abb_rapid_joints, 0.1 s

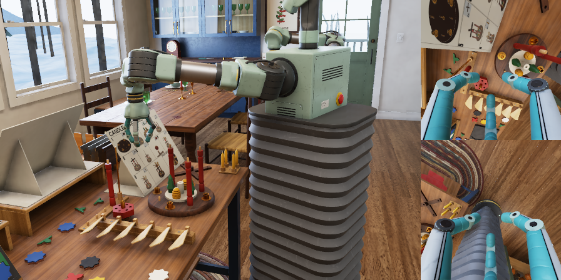R joints 114 69 -99 120 -117 120 -15, 389 -350 356, 0 0 -100, -90 -43 0, 44, tips 0 -30 146, 26 15 147, -26 15 147. L joints 109 54 -119 93 -106 89 -98, 513 365 250, 1 -1 -100, -29 -96 1, 47, tips 0 32 147, 27 -16 146, -28 -16 146. Torso joints 486. Base. Camera -618 1187 672, 65 -70 -30, -74 -67 -3
T_ROB_R: MoveAbsJ [113.9,68.7,-99.1,119.6,-116.8,119.9,-15.2], vmax, fine, tool0;
T_ROB_R: g_MoveTo 43.7;
T_ROB_R: Set_thumb [0.0,-29.7,146.4];
T_ROB_R: Set_index [26.0,14.8,146.9];
T_ROB_R: Set_middle [-26.1,14.8,146.9];
T_ROB_L: MoveAbsJ [108.7,54.2,-119.4,93.3,-105.8,89.0,-98.1], vmax, fine, tool0;
T_ROB_L: g_MoveTo 47.4;
T_ROB_L: Set_thumb [0.0,31.7,146.7];
T_ROB_L: Set_index [27.2,-15.9,146.2];
T_ROB_L: Set_middle [-27.6,-16.0,146.2];
Set_torso [486.0];
Set_base [0.0,0.0,0.0];

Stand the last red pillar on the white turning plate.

T_ROB_R: g_MoveTo 44.0;
T_ROB_R: Set_thumb [0.0,-30.3,146.3];
T_ROB_R: Set_index [26.0,14.5,146.1];
T_ROB_R: Set_middle [-26.2,14.8,146.8];
T_ROB_L: MoveAbsJ [108.4,54.8,-120.9,80.3,-103.8,90.6,-112.1], vmax, fine, tool0;
T_ROB_L: g_MoveTo 47.5;
T_ROB_L: Set_index [27.7,-15.3,146.1];
T_ROB_L: Set_middle [-27.1,-15.5,146.1];
Set_base [0.0,-0.2,0.0];
